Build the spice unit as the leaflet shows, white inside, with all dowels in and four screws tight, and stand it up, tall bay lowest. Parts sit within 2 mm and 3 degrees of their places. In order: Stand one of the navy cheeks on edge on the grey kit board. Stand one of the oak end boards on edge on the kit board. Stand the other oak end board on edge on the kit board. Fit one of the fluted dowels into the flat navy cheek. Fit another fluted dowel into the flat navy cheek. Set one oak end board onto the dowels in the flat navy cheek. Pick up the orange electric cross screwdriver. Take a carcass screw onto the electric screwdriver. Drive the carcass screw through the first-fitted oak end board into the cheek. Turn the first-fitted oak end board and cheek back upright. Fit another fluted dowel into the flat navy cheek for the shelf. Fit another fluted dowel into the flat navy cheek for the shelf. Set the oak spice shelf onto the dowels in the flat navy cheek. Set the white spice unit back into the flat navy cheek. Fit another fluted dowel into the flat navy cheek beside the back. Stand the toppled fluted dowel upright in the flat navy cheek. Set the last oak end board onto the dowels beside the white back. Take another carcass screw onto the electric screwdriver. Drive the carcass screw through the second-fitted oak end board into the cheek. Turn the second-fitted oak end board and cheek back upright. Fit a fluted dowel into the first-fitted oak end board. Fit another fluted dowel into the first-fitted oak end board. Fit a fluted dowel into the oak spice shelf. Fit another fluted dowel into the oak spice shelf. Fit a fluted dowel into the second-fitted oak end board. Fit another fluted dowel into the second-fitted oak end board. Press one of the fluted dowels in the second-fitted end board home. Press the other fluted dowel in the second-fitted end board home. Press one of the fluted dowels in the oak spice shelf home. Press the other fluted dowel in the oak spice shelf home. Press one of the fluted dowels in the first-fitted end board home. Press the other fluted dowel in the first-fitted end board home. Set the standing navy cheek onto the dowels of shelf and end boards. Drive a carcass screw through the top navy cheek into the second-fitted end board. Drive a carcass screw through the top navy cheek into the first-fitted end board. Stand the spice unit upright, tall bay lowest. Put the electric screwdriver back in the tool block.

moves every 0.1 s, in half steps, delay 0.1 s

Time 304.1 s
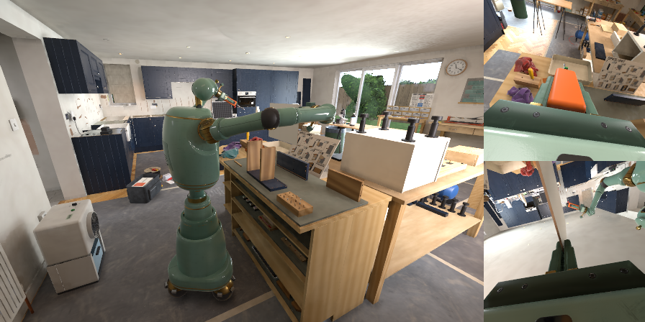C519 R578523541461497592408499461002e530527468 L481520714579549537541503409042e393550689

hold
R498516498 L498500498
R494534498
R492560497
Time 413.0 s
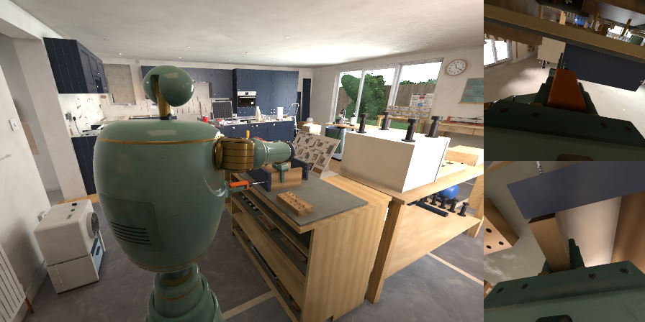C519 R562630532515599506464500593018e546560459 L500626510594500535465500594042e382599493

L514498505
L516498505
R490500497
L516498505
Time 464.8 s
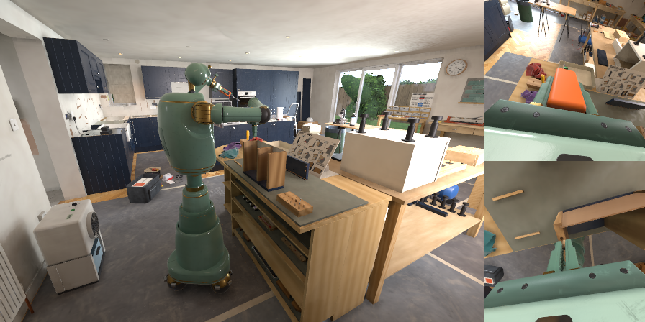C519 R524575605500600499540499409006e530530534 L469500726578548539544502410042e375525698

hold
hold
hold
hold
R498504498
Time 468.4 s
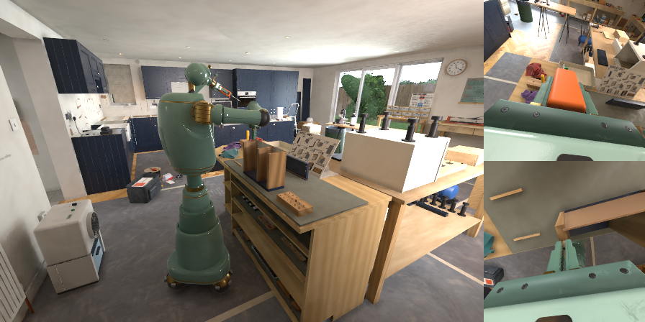C519 R523580606500600500541500409006e529534535 L469500726578548539544502410042e375525698

R498522498498500500500
R498522498
hold
R500516498500500500515
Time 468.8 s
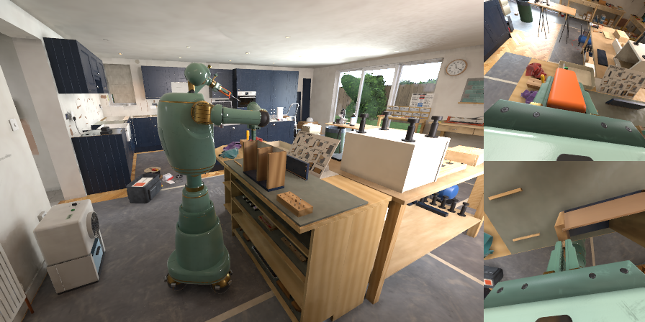C519 R523582606500600500541500409006e529535535 L469500726578548539544502410042e375525698

R500514498500500500513
hold
hold
R498500498
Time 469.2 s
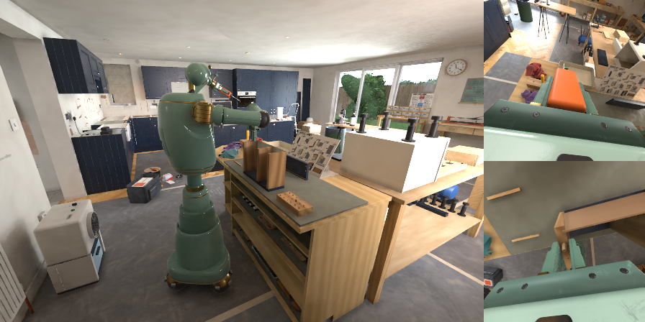C519 R523583606500600500541500409019e529536535 L469500726578548539544502410042e375525698

R500488500
R500474498
R500460494
R503452484
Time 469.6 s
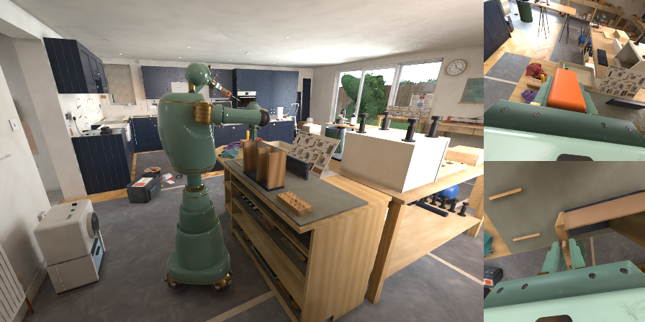C519 R523580606501600500541500409019e529533535 L469500726578548539544502410042e375525698

R515466453e511478457
R530486420498498502500e513496425
R542498395e511506401
R548502383
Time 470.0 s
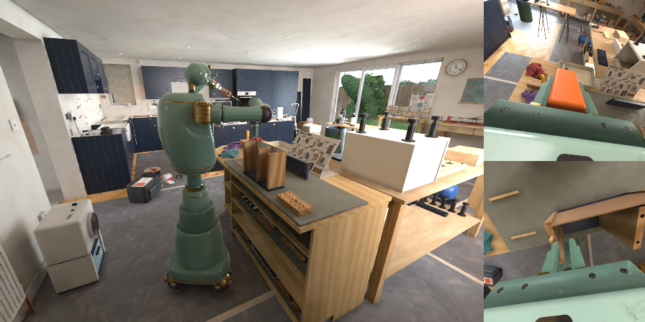C519 R526572596500600500541499409019e531528525 L469500726578548539544502410042e375525698

R549506379
R547506379
R549506379e478512390
R551504379e471512398
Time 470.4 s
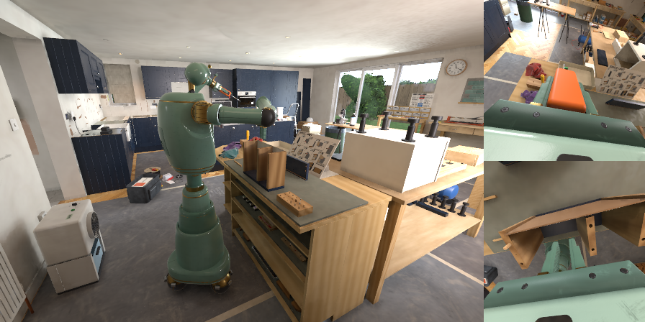C519 R537572571500600500542500409019e531529500 L469500726578548539544502410042e375525698

R551506377e465506403
R549506379e459502407
R549504377e456500417
R549504381e453500424
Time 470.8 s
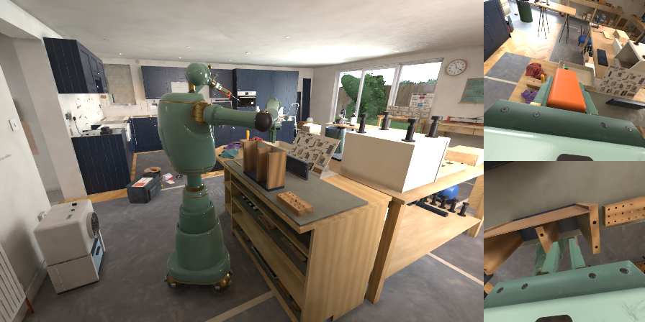C519 R546572548500600500542500409019e523531478 L469500726578548539544502410042e375525698

R549506379e454502437
R547512381e456498445
R542530389500500500500
R535550396
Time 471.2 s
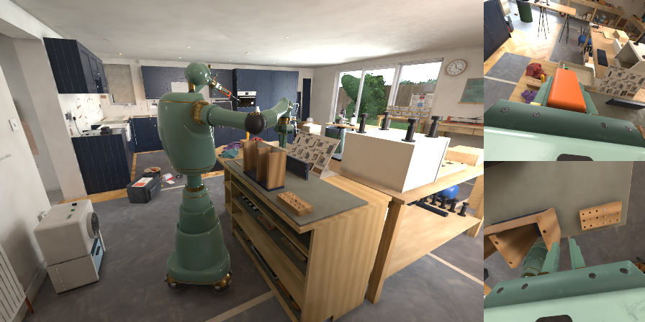C519 R558573518500600499542499409019e513531464 L469500726578548539544502410042e375525698

R529570402
R527586406
R522594417
R517600427500502500500
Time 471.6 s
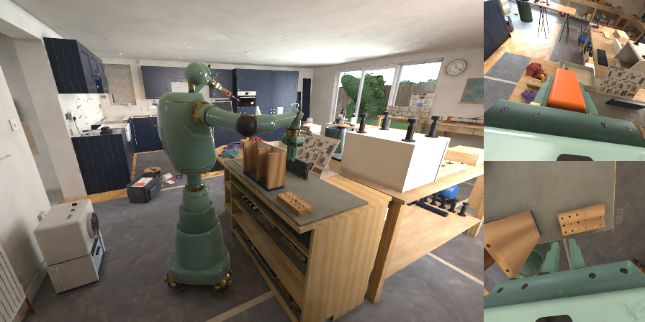C519 R565586496500600500542500409019e505532456 L469500726578548539544502410042e375525698

R512604441
R509608453
R507604462
R506598468
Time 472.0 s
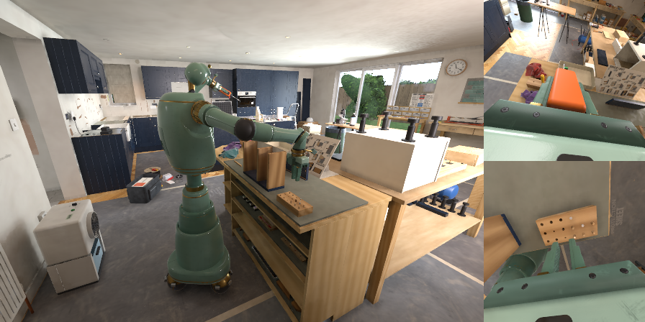C519 R568608483499600500541500409019e504537456 L469500726578548539544502410042e375525698

R503574482
R500550494
R500526500
hold
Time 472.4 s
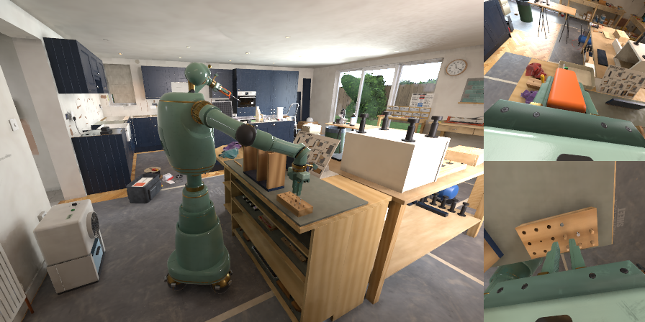C519 R569623478499600499541500409019e505542458 L469500726578548539544502410042e375525698

hold
R498504500
hold
R500508498
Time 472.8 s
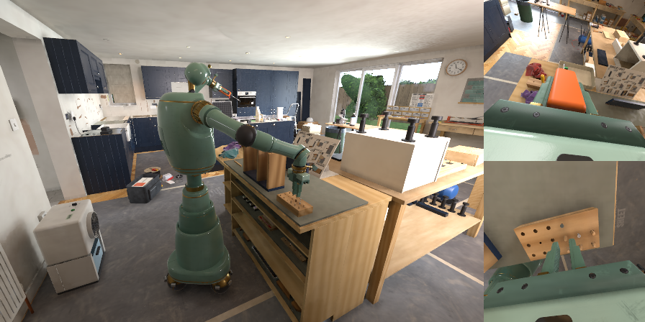C519 R569624478500600499541499409019e505543458 L469500726578548539544502410042e375525698

R500518498
R500528498500500498500
R500538496
R500536498
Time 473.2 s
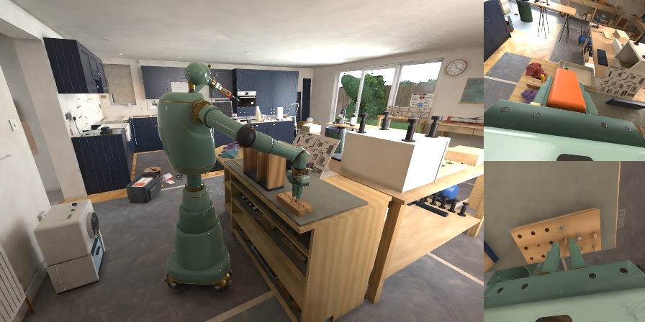C519 R569628477500600499541499409019e505544459 L469500726578548539544502410042e375525698

R500528500
R500516498
R500508498
R500504500502500500481
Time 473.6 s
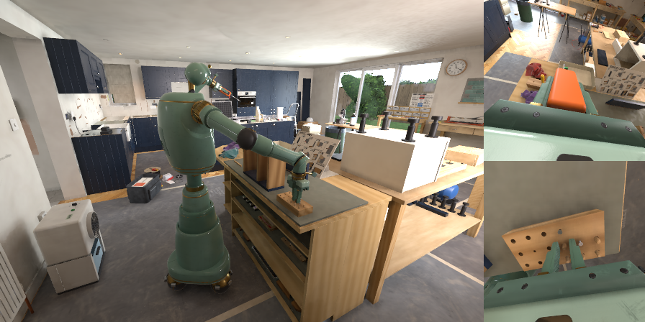C519 R569633477500600499541499409019e506547461 L469500726578548539544502410042e375525698

hold
hold
hold
R500500500
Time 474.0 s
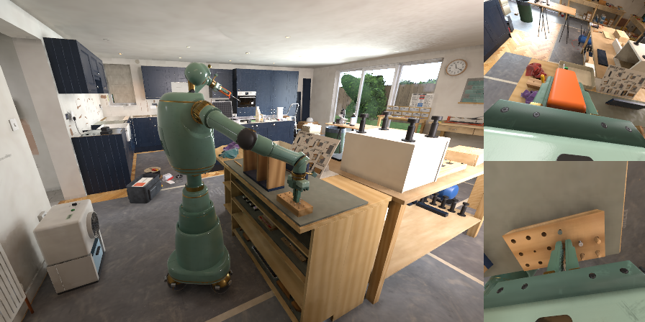C519 R569633477500600500541500409006e506547461 L469500726578548539544502410042e375525698

R498490500
R498472500
R498450502
R495424512500500500500
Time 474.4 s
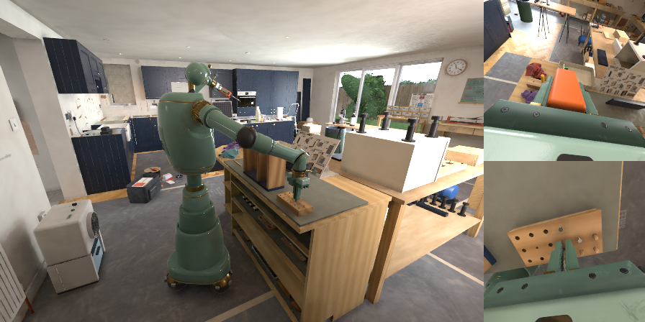C519 R569629477501600500541500409006e505545459 L469500726578548539544502410042e375525698

R490402523
R486392533
R483384541
R478390551
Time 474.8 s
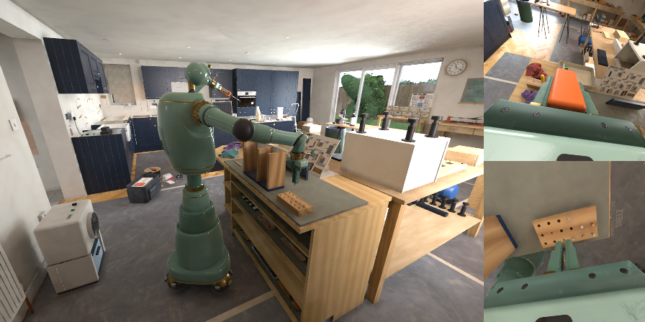C519 R567605483501600500541499409006e502536455 L469500726578548539544502410042e375525698

R470394562
R463404574
R456414583
R451430591500498502500
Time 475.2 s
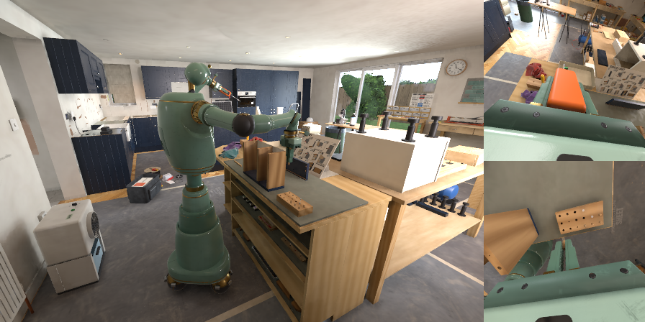C519 R560583498501600500541499409006e502531453 L469500726578548539544502410042e375525698

R447448598
R444470606500500502500
R440488614e549504550
R438500616e552502558
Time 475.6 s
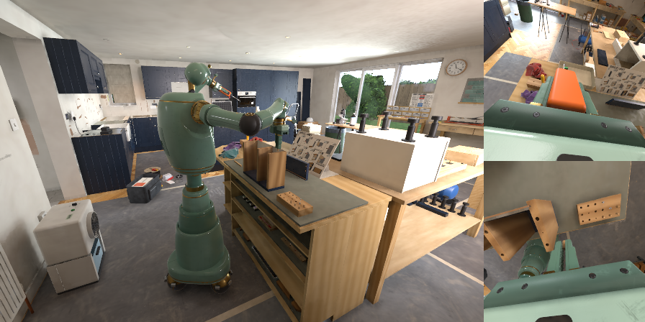C519 R549572520501600499541499409006e509531459 L469500726578548539544502410042e375525698

R435502620
R437502618
R437502618500500500500
R435502620
